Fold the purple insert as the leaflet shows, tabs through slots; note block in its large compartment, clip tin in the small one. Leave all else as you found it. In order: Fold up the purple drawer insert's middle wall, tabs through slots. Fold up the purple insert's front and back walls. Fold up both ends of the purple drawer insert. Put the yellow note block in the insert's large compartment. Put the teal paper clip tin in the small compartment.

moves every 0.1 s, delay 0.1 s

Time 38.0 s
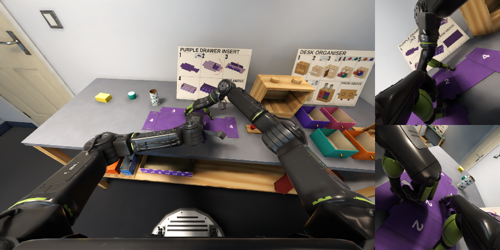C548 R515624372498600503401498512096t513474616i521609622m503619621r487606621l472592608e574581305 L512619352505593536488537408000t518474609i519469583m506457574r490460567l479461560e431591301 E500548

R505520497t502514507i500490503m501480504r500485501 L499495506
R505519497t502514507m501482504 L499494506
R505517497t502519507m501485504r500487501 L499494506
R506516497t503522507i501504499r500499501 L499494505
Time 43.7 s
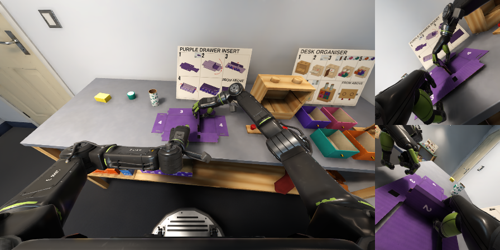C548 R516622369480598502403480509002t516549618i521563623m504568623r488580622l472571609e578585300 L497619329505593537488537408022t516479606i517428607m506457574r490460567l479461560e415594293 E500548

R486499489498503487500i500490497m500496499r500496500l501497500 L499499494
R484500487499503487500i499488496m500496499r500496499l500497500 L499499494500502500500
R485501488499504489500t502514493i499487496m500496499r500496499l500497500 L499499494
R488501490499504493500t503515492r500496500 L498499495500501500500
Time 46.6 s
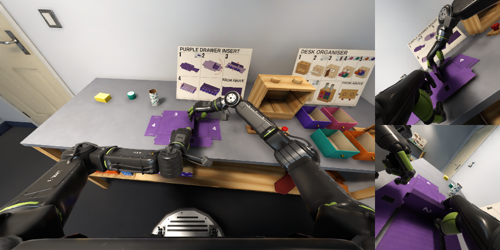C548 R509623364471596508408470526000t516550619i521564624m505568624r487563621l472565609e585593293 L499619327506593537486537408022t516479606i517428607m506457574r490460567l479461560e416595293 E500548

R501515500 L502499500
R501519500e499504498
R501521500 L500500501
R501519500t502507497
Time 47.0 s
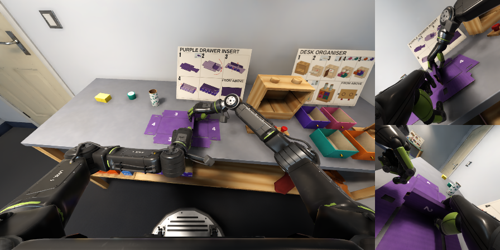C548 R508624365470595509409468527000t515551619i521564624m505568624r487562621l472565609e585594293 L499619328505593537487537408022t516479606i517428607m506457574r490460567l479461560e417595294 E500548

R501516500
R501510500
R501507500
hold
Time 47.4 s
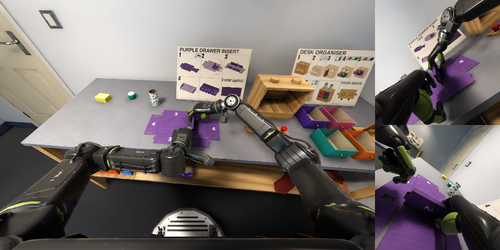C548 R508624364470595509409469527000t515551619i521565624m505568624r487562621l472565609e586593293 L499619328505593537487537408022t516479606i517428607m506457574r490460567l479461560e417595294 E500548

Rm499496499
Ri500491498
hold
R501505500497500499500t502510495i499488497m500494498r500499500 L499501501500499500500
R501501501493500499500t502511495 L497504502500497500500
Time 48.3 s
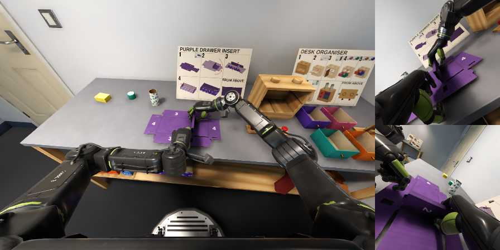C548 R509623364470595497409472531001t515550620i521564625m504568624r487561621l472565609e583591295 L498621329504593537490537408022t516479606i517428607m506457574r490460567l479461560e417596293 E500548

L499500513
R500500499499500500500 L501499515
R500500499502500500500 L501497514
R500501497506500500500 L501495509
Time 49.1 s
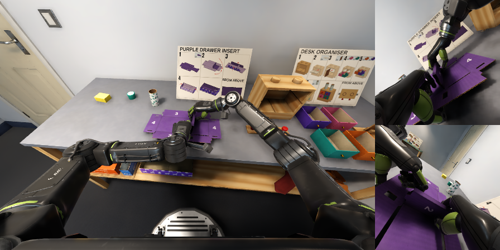C548 R509623364470595506409469528000t515551619i521564625m504568624r487562621l472565609e585593292 L498620339504593536490537407023t516480607i517428607m506457574r490460567l479461560e417593295 E500548

R500510498 L502493509492500501500t501498499
R499512498 L502494508494504501500
R499513498i500487496r501498499l500499500 L502494508496507500500
R499512498500500498500 L501495507496508500500e495488504
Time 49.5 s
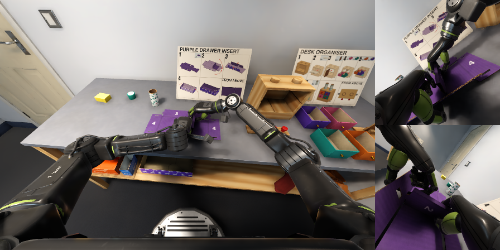C548 R509624365469595509409468527000t515551619i521564625m504568624r487561621l472565609e585594292 L499619343503596527487528405023t517480607i517428607m506457574r490460567l479461560e417590297 E500548

R499512498 L501495506497507500500
L501496506497505500500t500497498
L501497506497503501500
L501497506498502501500
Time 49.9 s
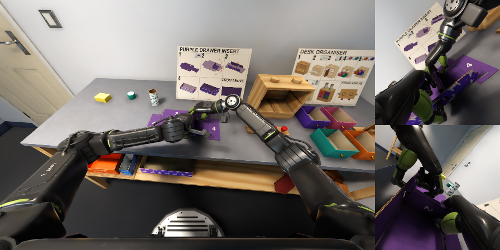C548 R509624365469595509410467527000t515552619i521564625m504568624r488561621l472564609e585594292 L500617345505597522478523405022t517479606i517428607m506457574r490460567l479461560e416586299 E500548

L500498506498502500500
L500498507
L500498509500499500500t499496498
L501498509
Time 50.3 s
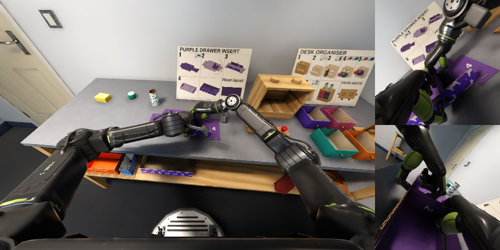C548 R509624365469595510410467528000t515552619i521564625m504568624r488561621l472564609e586594293 L500617347505598520476520405024t517481607i517428607m506457574r490460567l479461560e417586299 E500548

L500498508500498500500t499495498
L500498508
L499499504499495500500t499493497
L496499496496490501500
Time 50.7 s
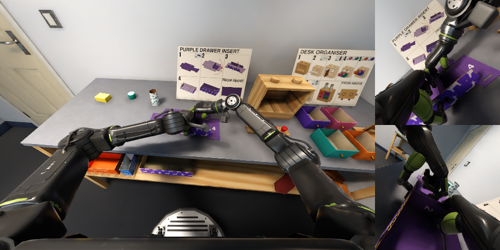C548 R509624365469595510410467528000t514552619i521565625m504568624r488561621l472564609e586594293 L500617349505598519478520404025t517482608i517428607m506457574r490460567l479461560e418585300 E500548

L495500490493491502500t499492496
L495500486492498502500
L497500488494502501500t500500501
L498499494t501504502
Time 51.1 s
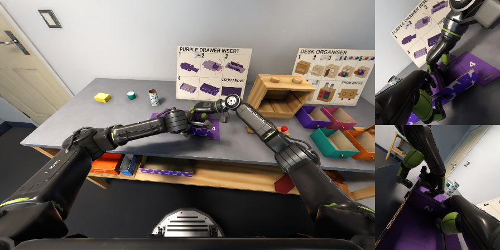C548 R509624365469594509410467528000t515552619i521565625m504568624r488561621l472564609e585594292 L498617344501599510485510402017t516474604i517428607m506456575r490460567l479461560e419585300 E500548

hold
L499500498t500503501
Lm500501499
R499508496t502506497i500493498m500497499r500499500 Lt500496500i500505500
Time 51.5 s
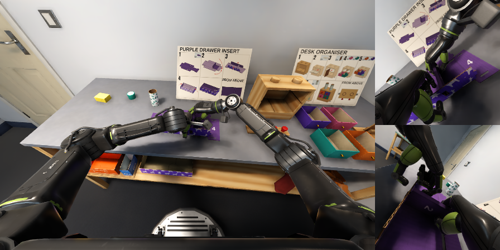C548 R509624365469594510410467528000t515552619i521565625m504568624r488561621l472564609e585594292 L498617343501600509484509402022t517479606i517428607m506456575r490460567l479461560e419585300 E500548

R499502496t501500500i500499500m500499500r500499500
R499498496499498496500t500498500i500502500m500502500r500502500l500502500 Lt501496500i501505500
R498496498499496494500t500496501i500504500m500504500r500505500l500505500 Lt501498500i501505500
R497495499499494492500t499480503i500510500m500510500r500510500l500511500 Lt500498500
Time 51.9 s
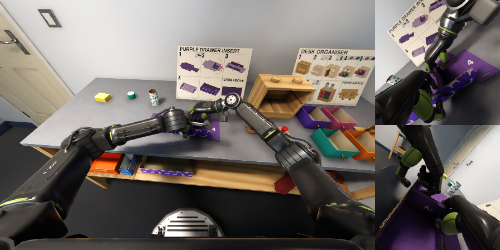C548 R509624364473596507407473525005t515550619i521568625m504571625r487563621l472566609e585592293 L498617342501600509485509402014t517474606i518434607m506457574r490460567l479461560e419585299 E500548

R497494499498493489500t500471504i500511500m500509500r500511500 Lt500498500i500504500
R497493503499494489500t500468503i500506500m500504500 Lt500497500i500504500
R497492511501497492500t501472502i500498500m500497500r500503501 Lt500496500i500504500
R496491516503500495500t501479501m500494500 Lt500496500i500505500
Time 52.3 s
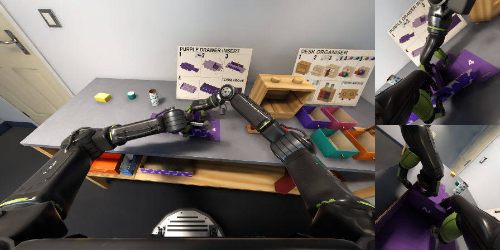C548 R509621366487599504403487518045t515517623i521576625m504578625r487574621l472575609e579585299 L498617342501600509485509402008t517470606i518439608m506457574r490460567l479461560e419585299 E500548

R495490518503501496500t500495501 Lt500496500i500505500
R496490518503501495500t500508501 Lt500497500i500505500
R496491518504501495500t499511501 Lt500502500i500505500
R497492518504502496500t500508500 Li500505500
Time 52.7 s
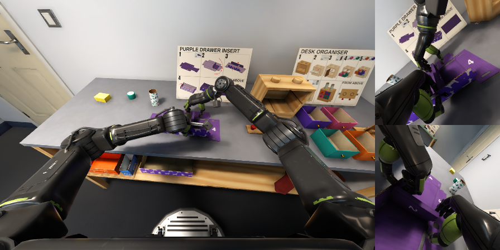C548 R507617374494599509402493519042t515516624i521573625m504573625r487574622l472575609e572580304 L498617342501600509485509402002t517468607i519445608m506457574r490460566l479461560e419585299 E500548

R498493519504503496500t500504500 Lt500498499i500501499r500500499
R499494519504504496500 Lt501489496i501507495m500500498r500500498l500499498
R498494519505504496500 Lt502480490i503514489m500500497r500500497l501500497
R498494519505504496500 Lt503476485i504518485m500500497r500500497l501500497
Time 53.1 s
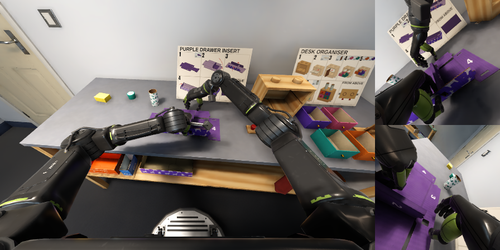C548 R507615384501599515403497524038t515520624i521573625m504573625r487574622l472575609e565574307 L498617342501600509485509402000t518464605i520450605m506457572r490460564l479461558e419585299 E500548

R499495519504504496500 Lt503479486i504516487m500500497r500500497l501499497
R499496514503503497500 Lt503478486i504518487m500500497r500500497l501500497
R500498506502501499500 Lt503478485m500500497r500500497l500500498
Li504519486m500500497r500500497l500500498
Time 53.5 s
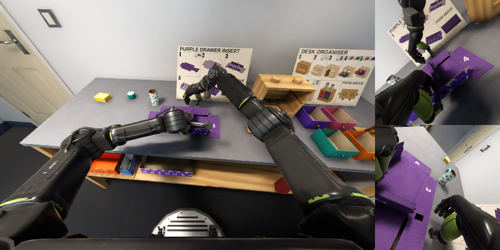C548 R507613390506598519404500528038t515520624i521573625m504573625r487574622l472575609e559570308 L498617342501600509485509402000t517463606i520450606m506455570r491460561l479461555e419585299 E500548

Li504518485m500500497r500500497l500500498
hold
Lt503478483m500500497r499499498l500499498
hold
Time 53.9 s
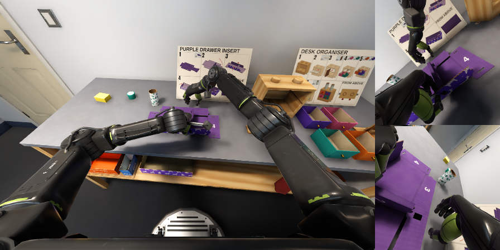C548 R507613390506598520404500528038t515520624i521573625m504573625r487574622l472575609e559571308 L498617342501600509485509402000t518463606i520450607m506454567r490460558l479460552e419585299 E500548

L500499498
Lm500500498r500498499l500499499
hold
hold
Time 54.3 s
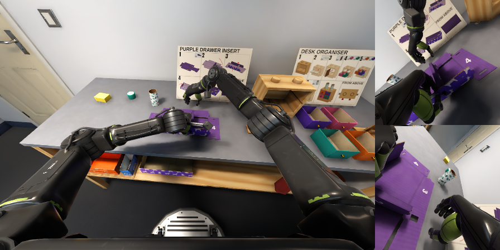C548 R507613390506598520404500528038t515520624i521573625m504573625r487574622l472575609e559571308 L498617342501600509485509402000t517463606i520450607m506454564r490458556l478459551e419585299 E500548

Li505519484m500500498r500499499l500499500
R499500500500498500500 L500499498502500500500
R496503503500496500500 L500500496506500499500
R495505503500496500500 L500500495509500499500
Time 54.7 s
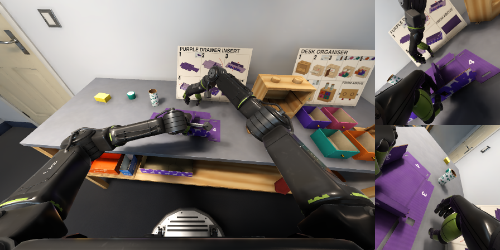C548 R506614391505598520403500525038t515520624i521573625m504573625r487574622l472575609e556569309 L498617342502599513485513402000t517463606i519450607m506454562r490457556l478458551e418586299 E500548

R497504499 L499501494510500499500
R500502497501499500500 L500502494510501499500e494503496
R501500495 L500502494510500499500
R500497492500500500500 L500502495507500499500
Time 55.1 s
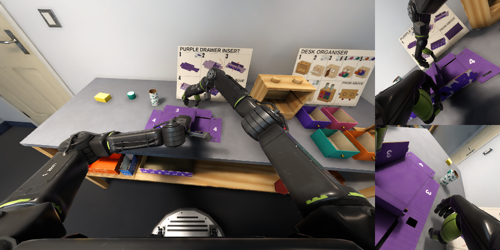C548 R506616391505598520403500523038t515520624i521573625m504573625r487574622l472575609e554570309 L498617341503597526485526405000t517463606i519450607m507454562r490457556l478458551e417588297 E500548

R500494489499500500500 L501502497503500500500
R500491488498500500500e513498500
R500486489497500501500
R500483490496500501500
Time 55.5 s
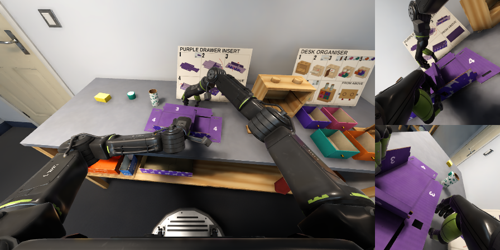C548 R505612386504598518403500523038t515520624i521574625m504573625r487574622l472575609e561570308 L498617340504595531485531406000t517463606i519450607m507454562r490457556l478458551e416589296 E500548

R499485488495499501500
R499489487495499501500 L500501502498500500500
R499496486495499501500i501498500 L500501504493500501500
R499502485495499501500 L500500507488500502500
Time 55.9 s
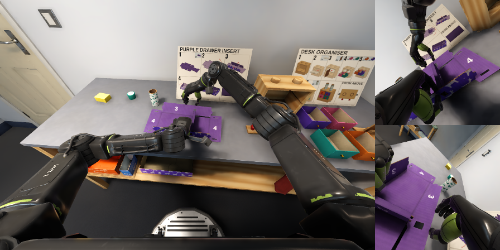C548 R505608382503599512403500523039t515520624i520575625m504573625r487574622l472575609e564569308 L499617340504596526485527405000t517463606i520450607m507454562r490457556l478458551e417588297 E500548

R499506486495499501500i502497500 L500501508485500502500
R500508488i502497500 L500501508485500502500
R499508489498500500500i501497500 L500501507486500502500
R500509489 L500500507488500501500
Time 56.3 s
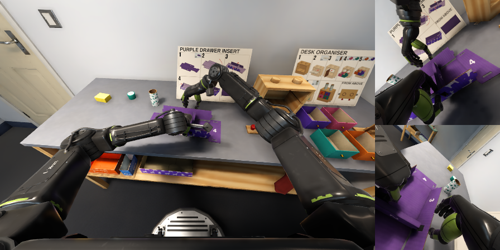C548 R504609378501600508403499523038t515520624i520573625m504573625r487574622l472575609e566572308 L499618342501600505484505401000t517464606i520451606m507454562r490457556l478458551e420585300 E500548

R500510490i502498500 L500499507491500501500
R499503492 L500499504494500501500
R499501491
R499501491
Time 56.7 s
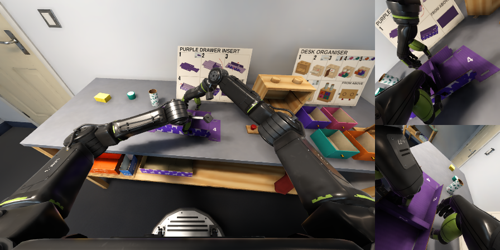C548 R504612374501600507403500523038t515520624i521572625m504573625r487574622l472575609e569575306 L499618343500600495484495401000t517464606i520451606m507454562r490457556l478458551e421584301 E500548

R499501492
R499501492i501499500
R499501491
R499501491
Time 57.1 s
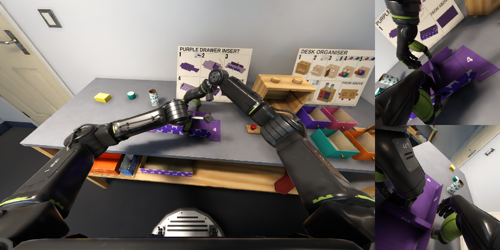C548 R504612373501600507403500524037t513521624i520574625m504573625r487574622l472575609e571575305 L499618342500600495484495401000t517464606i520451606m507454562r490457556l478458551e421584301 E500548

hold
Rt503498500
Ri503497500
Rt504498501
R499499500
R501494510t505497501i504497501 L499499504
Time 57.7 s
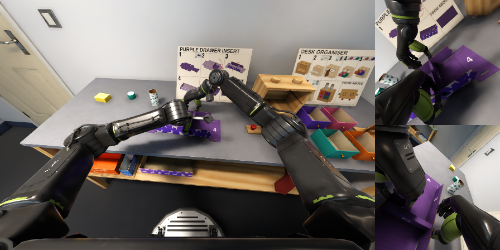C548 R504612372501600507403500524037t513521624i520574625m504573625r487574622l472575609e571575306 L499618342500600495484495401000t517464606i520451606m507454562r490457556l478458551e421584301 E500548

R505484514i503497500
R512472510501499500500t500500499
R519472500501499503500t498501500i499501500 L500499498499500500500
R523483490501499508500t498501500i498502500
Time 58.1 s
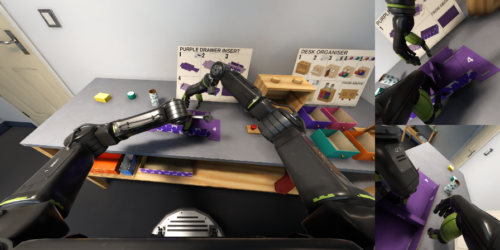C548 R508604377501600507403500523038t517519624i523571626m504573625r487574622l472575609e571570307 L499618343500600495484495401000t517464606i520451606m507454562r490457556l478458551e422584301 E500548

R526493484501499511500
R526495483501498512500e535516484 L501500499
R525495483501498512500e533514482
R525495482501499512500
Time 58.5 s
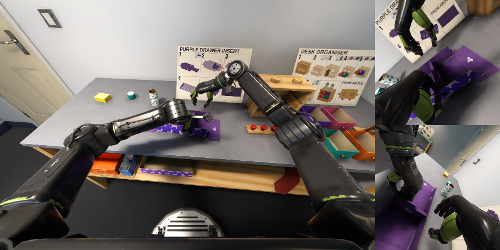C548 R518601371484598508404483520038t516520625i521573626m504573625r487574622l472575609e586577300 L498618343500600495484495401000t517464606i520451606m507454562r490457556l478458551e421583301 E500548

R525495482501499512500
R524496483500498512500
R525498483501498512500 L499499498503500500500
R525501483502498511500 L499499495508500499500
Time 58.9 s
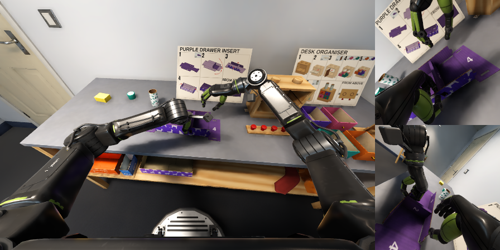C548 R528599363466594508408465518038t515520625i521573626m504573625r487574622l472575609e597584290 L499618343500600495484495401000t517464606i520451607m507454562r490457556l478458551e421584301 E500548

R525505483503498510500 L498499493513500498500
R525509483506498509500 L498499492515500497500
R525512484508498509500 L498499492514500497500e491505494
R525514485508498508500 L499499493513500498500
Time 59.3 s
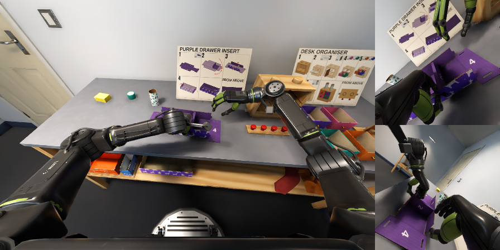C548 R539602356452587514414450512038t515520625i521573626m504573625r487574622l472575609e605591279 L498617341503599515485515402000t517464606i520451607m507454562r490457556l478458551e417587298 E500548

R521517486508498508500e510513477 L499499495511500498500
R514519489508498508500 L499499496507500499500
R504522493508498507500 L498499497504500500500
R493525496507498506500
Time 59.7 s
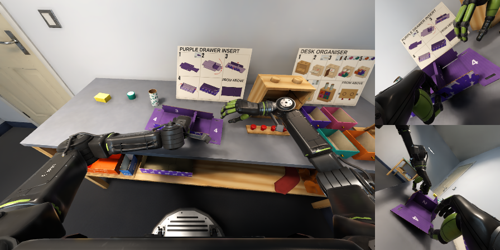C548 R546610352441577522421439502038t515520625i521573626m504573625r487574622l472575609e607598270 L498617340504596528485528405000t517464606i520451607m507454562r490457556l478458551e415588297 E500548

R485521499504499504500
R481510501502500502500
R482502502 Lt504477485i505518483
R485498501
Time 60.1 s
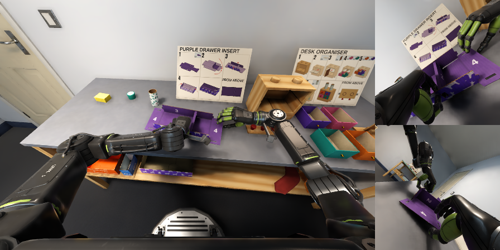C548 R540617352436572526425434497038t515520625i521573626m504573625r487574622l472575609e602603270 L498617340504596529485529405000t517464606i520451607m507454562r490457556l478458551e415588297 E500548

R490497500
R495498499
R498498499
hold
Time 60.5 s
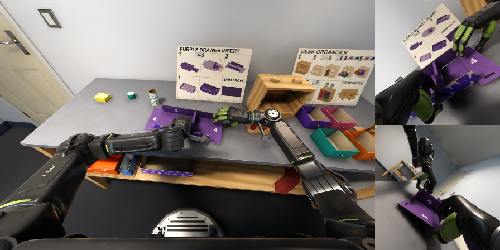C548 R537617352436573526425434497038t515520625i521573626m504573625r487573622l472575609e602603271 L498617340504596529485529405000t517464606i520451607m507454562r490457556l478458551e415588297 E500548

hold
R498497497497499500500t500506500i500494500m500496501r500494500l500495500 L500499502495500500500
R498496495494498500500 L500499504490500501500
R498495494493498500500t500501500i500494500m500495500r500494500l500495500 L500499505488500502500
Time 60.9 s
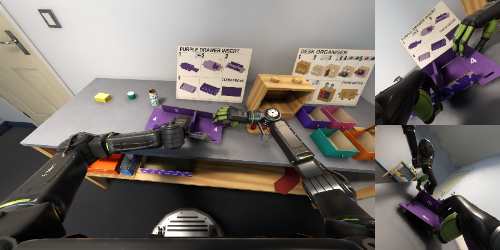C548 R536616351436574521425434499031t515523625i521568626m504570626r487569622l472572609e602603271 L498617341504598521485522404000t517464606i520451607m507454562r490457556l478458551e416587298 E500548

R498494494493498500500i500494500m500494500r500494500l500495500 L500500506487500502500
R497494494493498500500i500494500m500494500r500494500l500495500 L500500507486500502500
R497495494493498501500i500494500m500495500r500494500l501495500 L500500506485500502500
R497495494493498501500i500494500m500494500r500494500l501494500 L500500505487500502500
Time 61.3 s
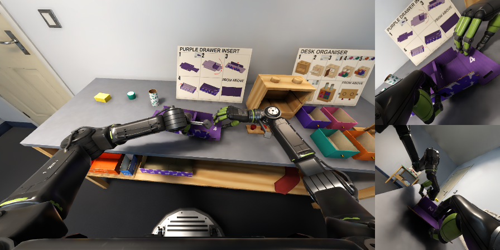C548 R535615348435575512425434504027t515520625i521561626m504563626r487561622l472565609e602601272 L498617343501600500485500401000t517464606i520451607m507454562r490457556l478458551e420584301 E500548

R497494494494499500500i500494500m500494500r500494500l500495500e503495502 L500501504491500502500
Ri500494500m500494500r500494500l500495500e504495501 L499500502495500501500
R499498498499500500500i500493500m500494500r500494500l500495500
Rm500494499r500495499l500495500
